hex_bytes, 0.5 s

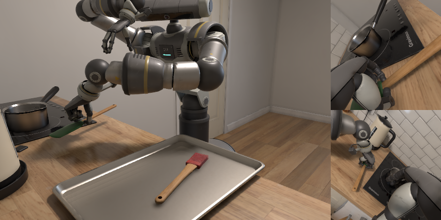R -171 53 963, 0 100 0, -72 0 -69, 81, tips 13 -10 103, 18 89 104, 3 90 105, -11 90 102, -24 88 86. L -272 274 754, 0 100 0, 91 0 -41, 3, tips 14 -29 88, 16 -50 89, 6 -38 52, -8 -36 47, -18 -35 42. Camera 307, -1 29 96, 100 3 0

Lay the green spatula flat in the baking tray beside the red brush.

80080080080080080000080080080080080080080080080080080080080080080076B94A6F5800800800FFF8057BB7D380483C7D7800800800800800800800800800
